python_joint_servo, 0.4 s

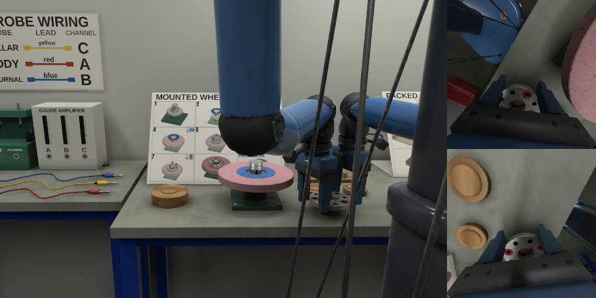R joints -16 -11 105 2 -94 -88, 351 -129 38, -1 4 -100, -97 -24 0, 67. L joints -44 -2 95 1 -92 -32, 327 -31 37, 0 -3 -100, 97 24 -1, 65. Torso joints 828. Base. Camera -420 346 379, 95 -19 -25, -20 -98 1
right.servo_j([-0.276, -0.198, 1.831, 0.041, -1.635, -1.529])
right.gripper.move(0.067)
left.servo_j([-0.774, -0.033, 1.667, 0.018, -1.613, -0.556])
left.gripper.move(0.065)
torso.move(0.828)
base.move(0.000, 0.000, 0.000)

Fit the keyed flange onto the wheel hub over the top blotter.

right.servo_j([-0.303, -0.215, 2.033, 0.059, -1.804, -1.242])
right.gripper.move(0.065)
left.servo_j([-0.732, -0.005, 1.828, 0.042, -1.781, -0.838])
left.gripper.move(0.063)
